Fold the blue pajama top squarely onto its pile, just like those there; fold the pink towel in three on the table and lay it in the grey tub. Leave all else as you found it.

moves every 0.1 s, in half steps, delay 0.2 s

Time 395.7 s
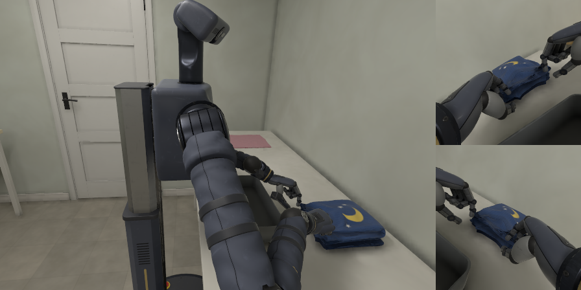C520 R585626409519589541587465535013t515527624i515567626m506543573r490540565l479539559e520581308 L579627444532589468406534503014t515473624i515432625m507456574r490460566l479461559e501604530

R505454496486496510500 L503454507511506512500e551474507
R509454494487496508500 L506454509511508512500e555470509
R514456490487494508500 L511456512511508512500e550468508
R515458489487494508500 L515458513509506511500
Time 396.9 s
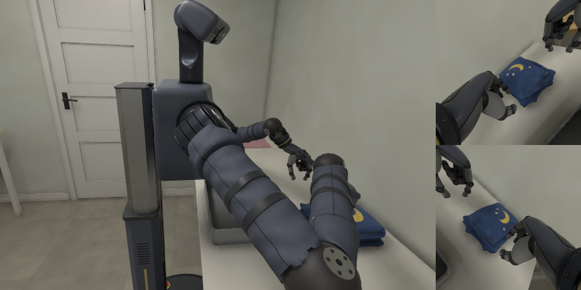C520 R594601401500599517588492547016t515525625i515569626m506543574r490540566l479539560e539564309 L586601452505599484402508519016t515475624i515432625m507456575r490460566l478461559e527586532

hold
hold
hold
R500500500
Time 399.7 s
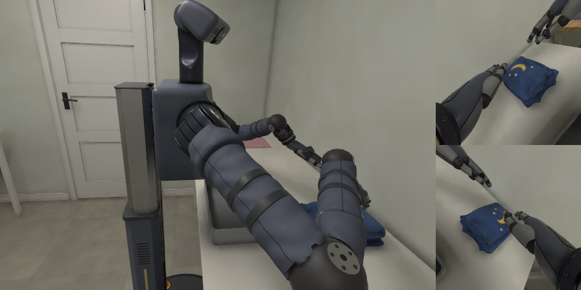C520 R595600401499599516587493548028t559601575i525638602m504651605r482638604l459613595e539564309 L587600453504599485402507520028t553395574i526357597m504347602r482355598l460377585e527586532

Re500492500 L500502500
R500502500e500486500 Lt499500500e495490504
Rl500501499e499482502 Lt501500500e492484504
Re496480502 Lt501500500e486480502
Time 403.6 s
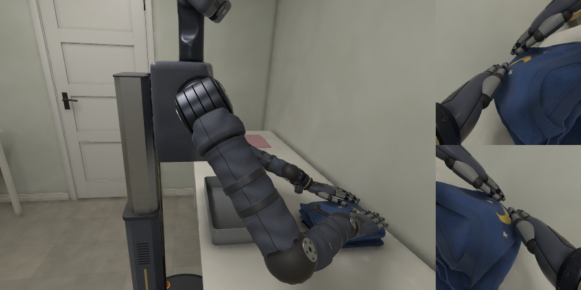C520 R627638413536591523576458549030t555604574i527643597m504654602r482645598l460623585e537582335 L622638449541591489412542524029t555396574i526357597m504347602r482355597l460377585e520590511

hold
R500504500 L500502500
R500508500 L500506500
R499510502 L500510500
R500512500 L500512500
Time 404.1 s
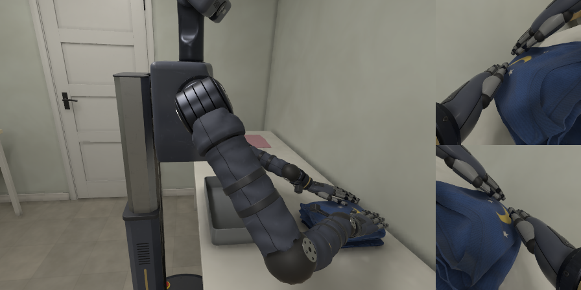C520 R627639413536591523576458549030t555604574i527643597m504654602r482645598l460623585e537583336 L622638450541591489412542524029t555396574i526357597m504347602r482355597l460377585e520590511

R498512499 L500512500
R498512499 L500512500
R500510500 L498512499
R502510501 L498512499
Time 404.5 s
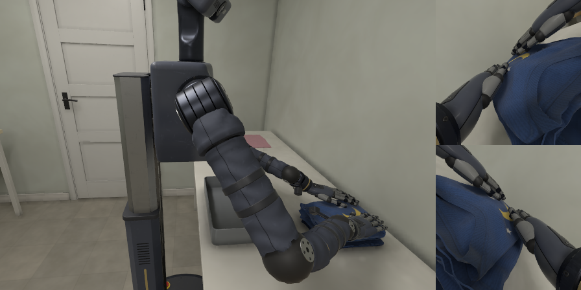C520 R627641412536591523576458549030t555604574i527643597m504654602r482645598l460623585e536584337 L622641450540591489412542524029t555396574i526357597m504347602r482355597l460377585e519591510

R500512500 L500512500
R500512500 L502510501
R500510500 L500510500
R500510500 L500510500
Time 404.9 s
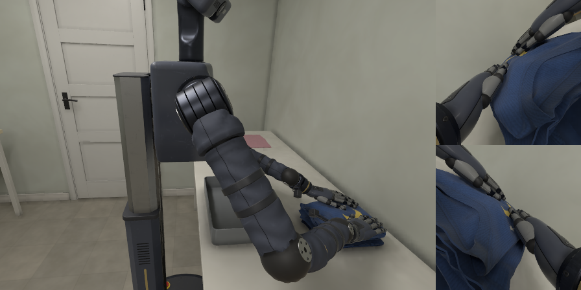C520 R627644413536591523576458549030t555604574i527643597m504654602r482645598l460623585e536585338 L622644449540591489412542524029t555396574i526357597m504347602r482355597l460377585e519592508

R500512500 L500512500
R500512500 L500512500
R500512500 L500512500
R498514499 L499512502t501500500
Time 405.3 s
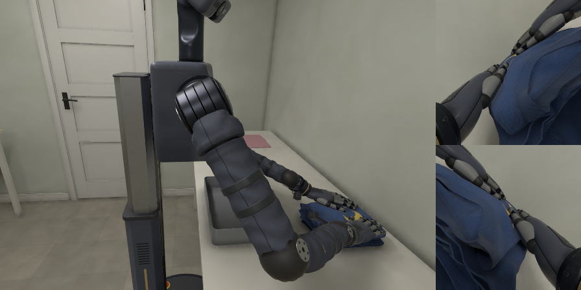C520 R627646413536590523576457549030t555604574i527643597m504654602r482645597l460623585e536586339 L622646449541591489412542524030t555396574i526357597m504347602r482355597l460377585e519592507

R498514499 L499514502
R500514500 L500516500
R500512500i499500500m500499501
Ri499499501m500498502 Lm500501502
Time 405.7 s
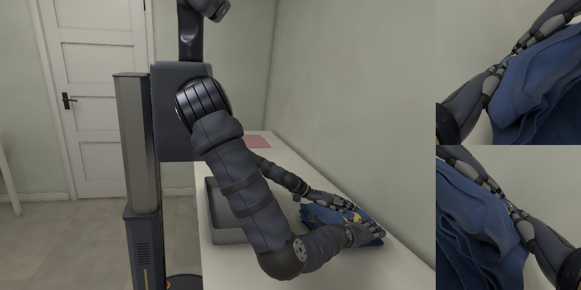C520 R627648413536590524576457549030t555604574i527644596m504654601r483646596l460623585e535587341 L622648449541590489413543524030t555396574i526356596m504346601r482355597l460377585e518593505

Lt501501501m500502502
R501508498t501499501r499498502 Li501501502r500501501
Rm500498503 Li501502503m500502502
Ri500499502
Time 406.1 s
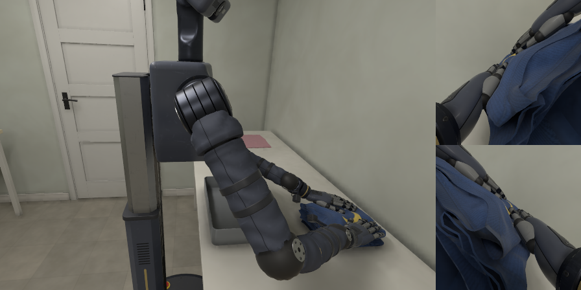C520 R627648413536590524576456549030t555604574i527644596m504654601r483646597l460623585e535587341 L622648449542590489413543524030t555396574i527355595m504346601r482355597l460377585e518593505

Ri500498502m500497503 Lr500501502
Rm500497503 Lt501501501
R501510498r500498502 L499510502i500503503
R500514497t501499502 L500514500
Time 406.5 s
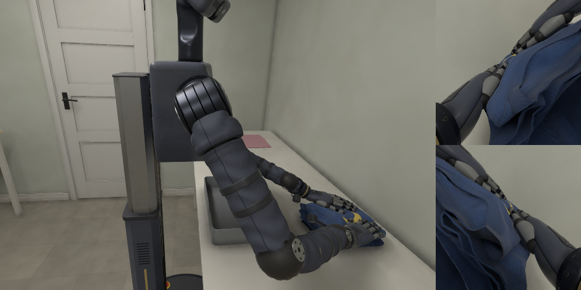C520 R627648413537590524576456549029t555604574i527644596m504654601r482645597l460623585e535587341 L622648449542590489413543523030t555396574i527356596m505346602r483355597l460377585e518593505

R500516497i499498502 L500516500
R500516497i499498503m500497503 L499516502t501501502m500502502r499501501
R500518497t501499501 L499518502
R500520497t502498501 Li500503504
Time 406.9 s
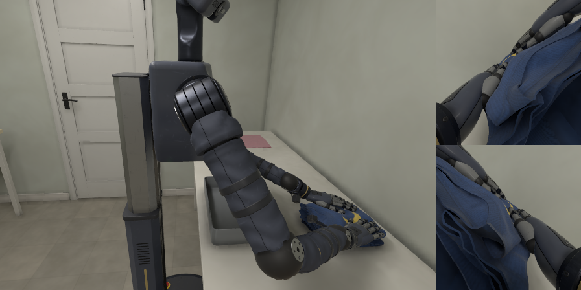C520 R627648413537590524575456548030t555604574i527644596m504654601r482645597l460623585e535588341 L622648449542590488413544523030t555396574i527356596m505346602r482355597l460377585e517594505

Rm500497504 L500518503t502502501r500502501
Rt502498502
Rr500498503 Li500504505
Lt502502502
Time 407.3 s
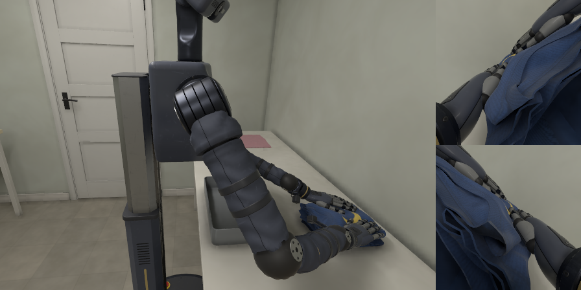C520 R627648413537589525575455548030t555604574i526644596m504654601r482645597l460623585e535588342 L622648449542590488413544523030t555396574i527356596m504346601r482355597l460377585e517594504

R500516497i500497503r500498503 L499516502
R500498497 L499496502m500502503r500501502
R500472497494500505500m500496504 L499472502t502502502i501504504
R500450497 L499450502504500505500t502501501e520474541
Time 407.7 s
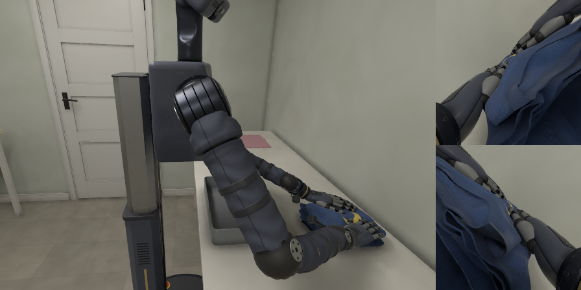C520 R627648413537590524576456548029t555604575i527643597m504653602r482645598l460623585e535588341 L622647449542590488413544523030t555397575i527357597m504347602r482355597l460377585e517593505

R497434498498500503500i500500501e520460460 L496434499i500502500m500501500
R490440500t500501499i500502498m500502498r500501499 L490440500500502503500t499499499i500498497m500499498r500499499
R487452501498500503500t499501499m500503497r500501498 L488454499500502503500t498498499i500497496
R477468498m500503497r500501498 L478468497502500504500i500498498m500498498
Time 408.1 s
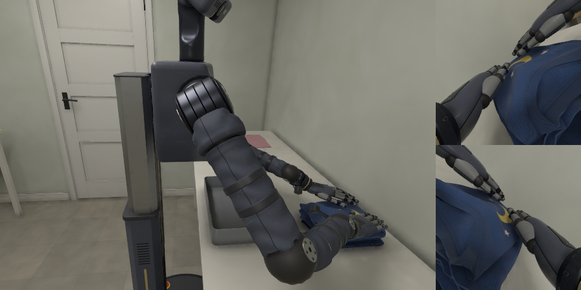C520 R626636412535591522577458549029t557603576i527643598m505650605r482644599l460623585e538581334 L621636449540591489412541524028t557397576i527360600m505348604r482356598l460377585e520589513

R463478496498500503500i500499500 L463480494i500498499
R446488494i500503496 L446486489500500503500t501500500
R433488495499500502500 L434488486500500503500t500500499
R429494494498500503500 L430492485500500503500
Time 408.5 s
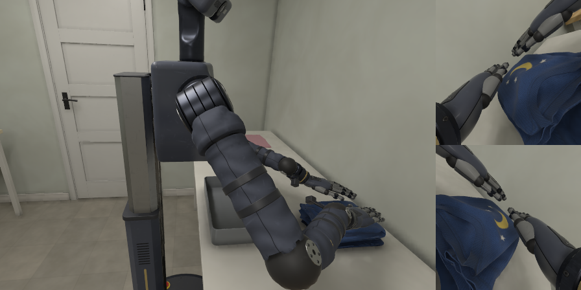C520 R619631412533592521578461550028t556604575i526639602m505653602r482645597l460623585e534579328 L613631448538592490411539524030t556396575i527356597m505346602r482355598l460377585e517589517

R435496496i501503496 L436496487500500503500t497499500i499500499e466510513
R458500497i500499500 L459500493t494498500
Ri501503496 Lt498499500i499500500
L498502499t502501500
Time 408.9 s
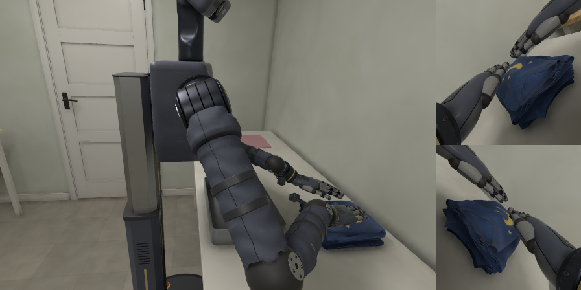C520 R606630411532593520578462550028t556604575i526640601m505653602r482645597l460623585e526581324 L601630446537593490411538524029t554395574i527357597m505346602r482355598l460377585e510591520

R501500498 Li500500501
Ri500503496
Ri500499500
Ri500503496 Li501499498
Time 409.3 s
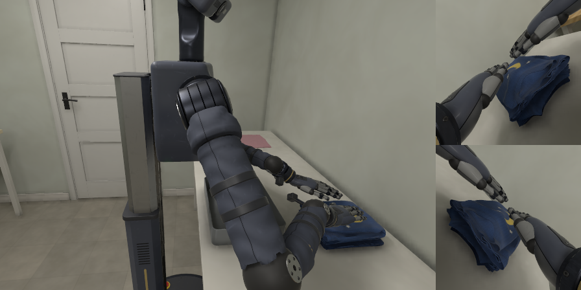C520 R606630411532593520578462550029t556604575i527641600m505653602r482645597l460623585e526580323 L600630446536593490411538524030t555396574i526356597m505346602r482355598l460377585e510591520

R500502500 L501502498
R500508500 L501506498
R499512502 L500510500i500499498
R499512502i500499500 L498512499i500499498
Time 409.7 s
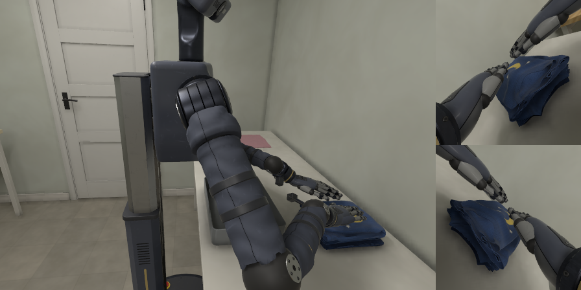C520 R605630411532593520578462550029t556604575i526641600m505653602r482645597l460623585e526581323 L600630446536593490411538524030t556396574i527357598m505346602r482355598l460377585e510592519

R499510502i500503496 L500512500i500498497
R502512501 L500512500i500498497
R502512501 L501512498
R499512502i501503496 L501512498
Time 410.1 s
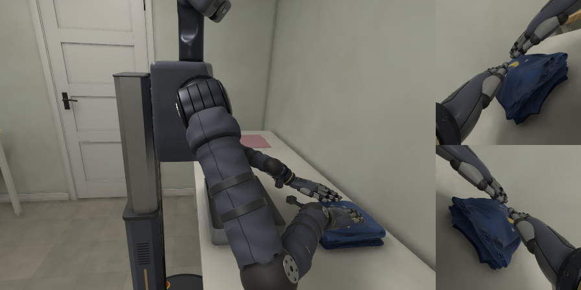C520 R605633411532593520578462550028t556604575i526640601m505653602r482645597l460623585e525582325 L600633446536593490411537524029t556396574i527359600m505346602r482355598l460377585e509592518

R497512500i500499500 L500510500
R500512500i501503496 L499510502
R500510500 L500512500
R499510502 L500512500
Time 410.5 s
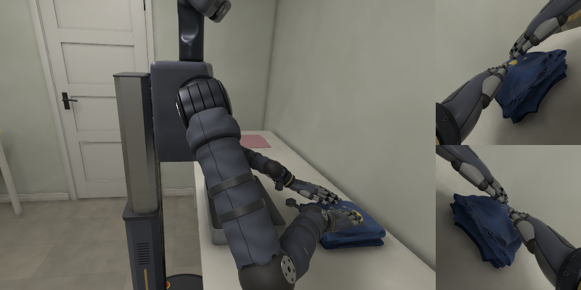C520 R605636411532593520578463550028t556604575i526639602m505653602r482645597l460623585e525583326 L600635445536593490411538524029t556396574i526359600m505346602r482355598l460377585e509593518

R500512500i500503496 L500512500
R500512500i500499500 L498512499
R500512500i500503496 L498512499
R499510502e504500501 L500510500
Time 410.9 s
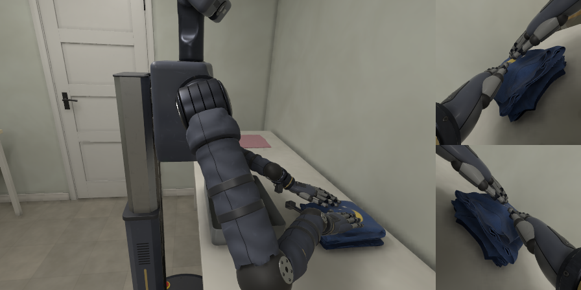C520 R605638411532593520578462550028t556604575i526640601m505653602r482645597l460623585e524584327 L600638445536593490411538524029t556396574i526359600m505346602r482355598l460377585e508594517

R500510500e504500501 L500510500
R501512498 L500512500
R500512500i500499500 L500512500
R500512500i500502497 L500512500
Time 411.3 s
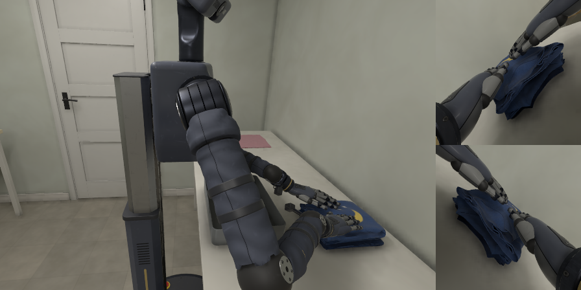C520 R605641411532593520578462550029t556604575i526641600m505653602r482645597l460623585e524585327 L600640445536593490411538524029t556396574i526359600m505346602r482355598l460377585e507595516

R500510500 L500512500
R500512500 L500512500
R500512500i501504495 L500512500
R499512502 L499512502
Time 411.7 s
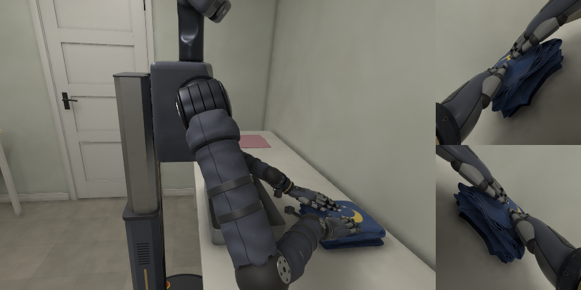C520 R605643411532593520578462550028t556604575i526640601m505653602r482645597l460623585e523586328 L601643445536593490411538524029t556396574i526359600m505346602r482355598l460377585e507595515

R500512500 L499512502i500497496
R500512500 L500512500i500496495
R500512500i500499500 L500512500i501496495
R500512500i500500499 L500512500i501497495
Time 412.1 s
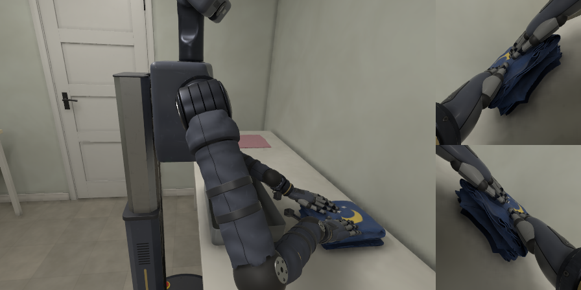C520 R605645411532593520578462550029t556604575i527641600m505654602r482645597l460623585e523587329 L600645445536593490411538524030t556396574i526357598m505346601r482355598l460377585e506596514

R498514499 L500514500i501497495
R498516499i500504494 L500514500i500498495
R500518500i500501497 L500516500i500498495m500502502
R500518500i500501497m500498502 L500516500i501498495
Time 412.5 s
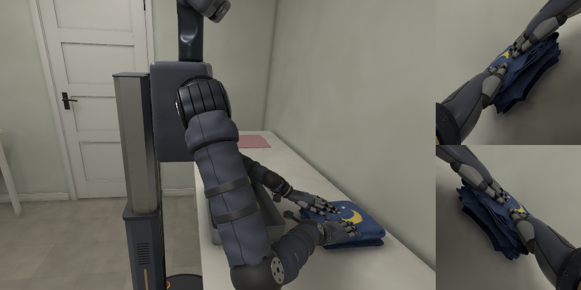C520 R605647411533592521578461550030t556604575i526642599m504655600r482645597l460623585e522588330 L600647445537592490411539524032t556396574i527354594m504345600r482354596l460377585e505596513

Rt500500499i501501496m500497503r500499502 Li501498494m500503504
Ri501501495m500496504 Lm500504505r501502503
Ri501502494m500496505 Lr501503503
Rt501500500i501501497m500495506r501497503 Li501500498m500506506r501504504
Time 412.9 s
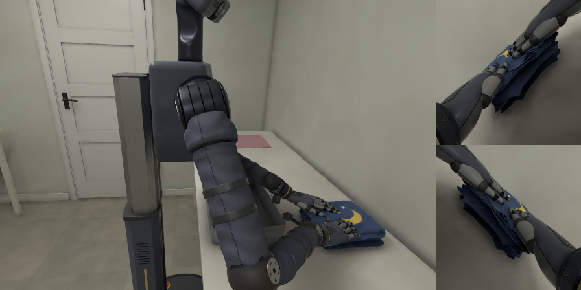C520 R605648411534592521577460549031t555604574i527645594m504656599r482647596l460623585e521589331 L600648445538592490411539524034t556396574i527352589m504344599r482353595l460377585e505597512

R498502499i501504495m500494507 L500500500i501501501m501506507e515490510
R498478499497500505500i500498504r501497504 L500476500i500503506m501506507r501504504e520484521
R498454499i500497506m501494507 L499454502503502507500i499503507m501506507e521482527
R498440499497500505500i499496507r500498502 L497438500i499503506e519480525
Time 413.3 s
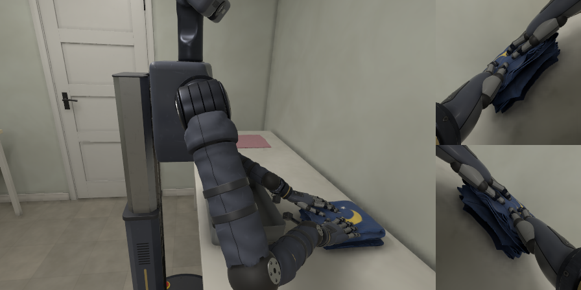C520 R605646411533592521578461550031t556604574i527648589m504653602r483645597l460623585e522588330 L600646445537592490411539524032t556396574i528353589m505347602r483356598l460377585e506596514

R494438498m500501500r500501498 L493438500501500506500i499502504m500499499r499499499e516482523
R482454497498500506500m500503497 L485452497501498506500i500502503m500497496r499498498e510488517
R471470497497502508500m500503496r500502498 L471472497501498508500m500496496
R453480494494504508500m500500499 L451480493501496508500
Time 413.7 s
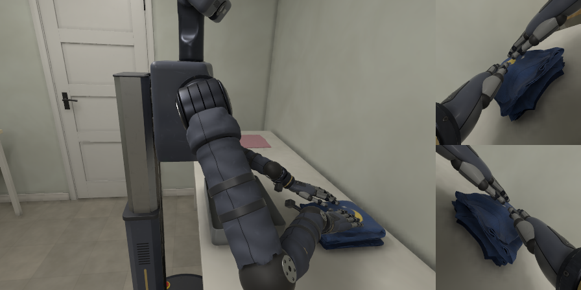C520 R603635411530594519579465550029t556604574i527644596m505652604r483645598l460623585e525582324 L598634445534594491410535524029t556396574i527356596m505349604r482356598l460377585e509593518

R437486493494504508500m500499500 L436486490501496508500
R428492491495502507500m500503496 L429492490503496507500
R438494491497502505500 L438496491503498507500
R466498493 L465498495
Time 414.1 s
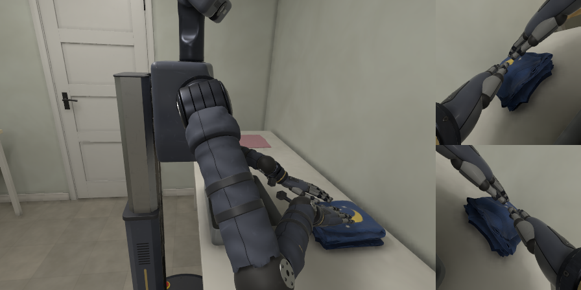C520 R591631409525596515582471549027t556604574i526644596m505648608r483645597l460623585e520580320 L586631443529596493407530522030t556396574i527356597m505346602r482356598l460377585e504594520

hold
R503502502
hold
hold
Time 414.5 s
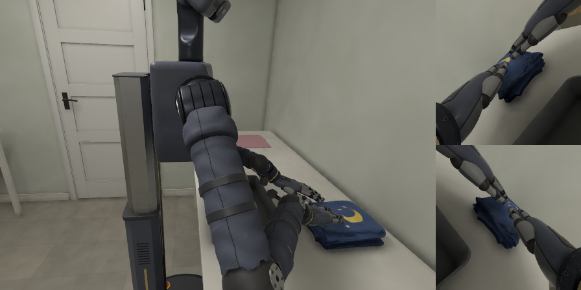C520 R587631408524596514583472549028t556604574i526644596m505650606r483645597l460623585e518580318 L582631443527596494407528522030t556396574i527356597m505346602r482356598l460377585e501595520

R498500499
R498500499 L498500499
R498500499 L500500497
hold
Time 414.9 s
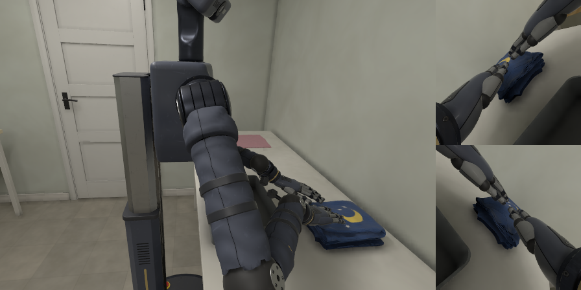C520 R587631408524596514583472549028t556604574i526644596m505650606r483645597l460623585e518580318 L581631443527596494407528522030t556396574i527356597m505346602r482356598l460377585e501595520

L500500500
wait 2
R499502502 L500504500
R499508502 L500508500e503498502
R498512499 L498510499
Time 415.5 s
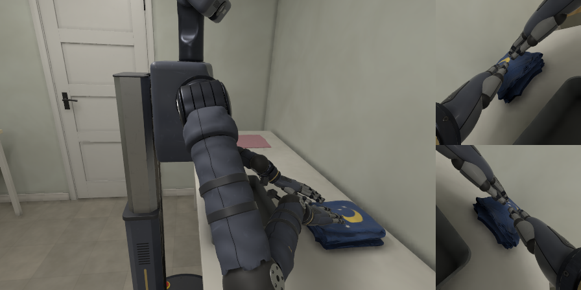C520 R586631408524596514583472549028t556604574i526644596m505650606r483645597l460623585e518580318 L582631443527596494407528522030t556396574i527356597m505346602r482356598l460377585e501595519

R498512499 L499512502
R500512500 L497512500
R499512502 L500512500
R497510500 L500512500
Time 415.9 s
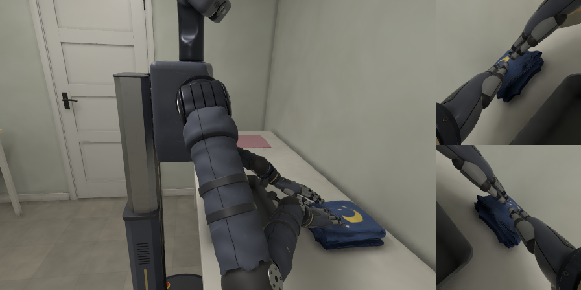C520 R586633408524596514583472549028t556604574i526644596m505650606r483645597l460623585e517581319 L581633443527596494407528522030t556396574i527356597m505346602r482356598l460377585e501595520

R498510499 L498512499
R500512500e504498501 L498512499
R500512500e503500502 L500512500
R500510500 L499512502
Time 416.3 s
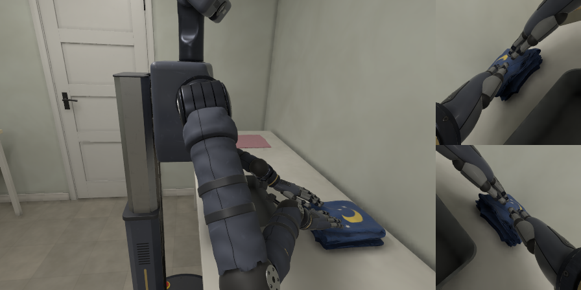C520 R586636408524596514583472549028t556604574i526644596m505650606r483645597l460623585e517581320 L581636442527596494407528522030t556396574i527356597m505346602r482356598l460377585e501595519

R497512500 L497510500
R500512500 L497510500
R500510500 L500512500
R500510500 L500512500
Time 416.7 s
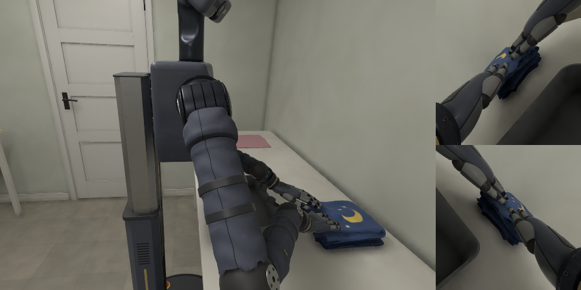C520 R586638408524596514583472549028t556604574i526644596m505650606r483645597l460623585e516582320 L581638443527596494407528522030t556396574i527356597m505346602r482356598l460377585e500596519

R500512500 L500510500
R500512500 L500510500
R498512499 L500512500
R498510499 L500512500
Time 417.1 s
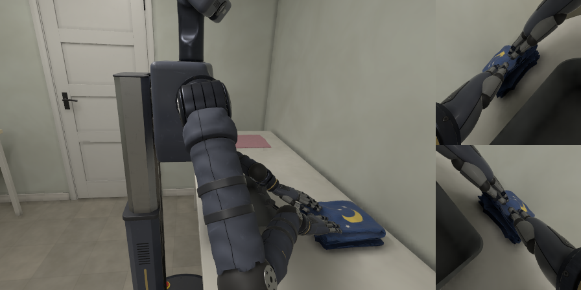C520 R586641408524596514583472549028t556604574i526644596m505650606r483645597l460623585e515583321 L581641443527596494407528522030t556396574i527356597m505346602r482356598l460377585e499596518

R500510500m500499500 L498512499
R500512500m500503495 L498512499
R498514499m500500499 L497512500
R498514499m500500498 L499512502
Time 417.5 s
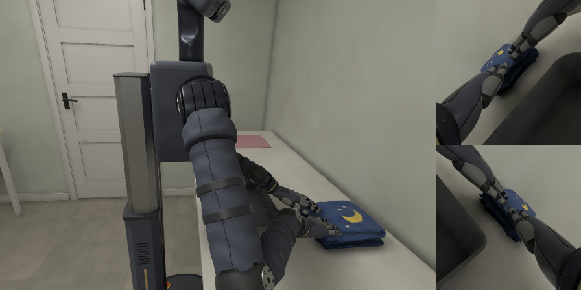C520 R586643408524596514583472549028t556604574i526644596m505650607r483645597l460623585e515584322 L581643442527596494407528522030t556396574i527356597m505346602r482355597l460377585e498597517

R500512500m500501497 L500510500
R499512502m500501497 L502506501
Rm500501496 Lm499502502r500501502
Rm500501495
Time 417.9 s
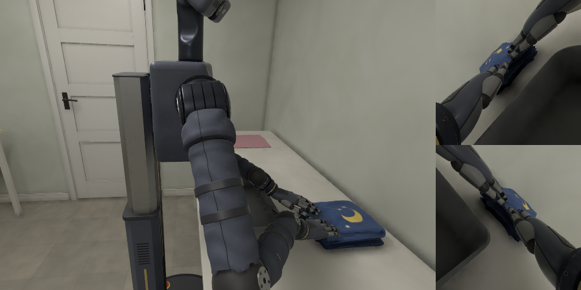C520 R586645408526596515582471549029t556604574i526644596m504653603r483645597l460623585e513585322 L581645442528596494407528522031t556396574i527356597m505345600r482354596l460377585e498597517

Rm500502494r500499501 Lm499503502r500502503
R500500500 L500500500m500503503
R498482499i500499501m500504495r500498501 L497482500
R498462499498500503500m500502499r500498502 L497462500499500504500m500503503r500502503e515490513
